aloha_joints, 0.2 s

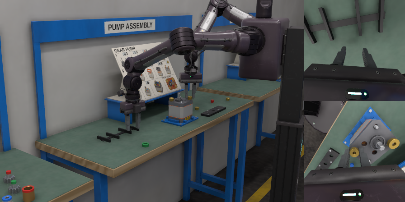R joints 121 -4 -126 105 -47 21 -107, 389 44 980, 0 0 -100, 83 56 0, 25. L joints 98 53 -125 77 -63 11 -90, 523 406 898, 0 0 -100, -42 -91 0, 43. Torso joints 791. Base. Camera -281 1793 1444, 44 -86 -26, -89 -46 1
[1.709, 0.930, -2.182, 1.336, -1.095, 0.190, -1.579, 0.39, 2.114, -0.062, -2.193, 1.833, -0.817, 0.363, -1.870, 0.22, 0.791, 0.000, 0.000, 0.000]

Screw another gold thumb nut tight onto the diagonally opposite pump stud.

[1.711, 0.931, -2.182, 1.339, -1.096, 0.189, -1.578, 0.39, 2.036, -0.018, -2.122, 1.816, -0.931, 0.322, -1.411, 0.00, 0.791, 0.000, 0.000, -0.001]
